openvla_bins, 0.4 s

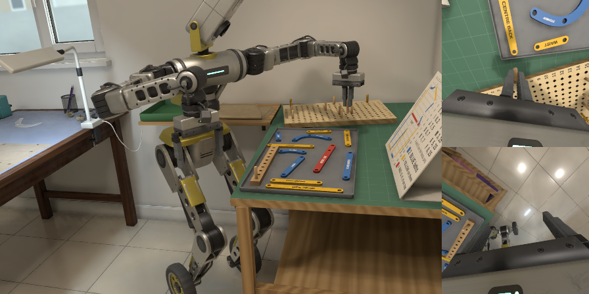R -53 28 1108, 9 94 34, -83 26 -50, 110. L 500 -172 1647, 8 94 34, -78 -16 61, 9. Base. Camera 564, -9 -94 -34

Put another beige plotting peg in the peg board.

128 128 128 128 128 128 255 184 106 174 128 128 128 0 128 128 128
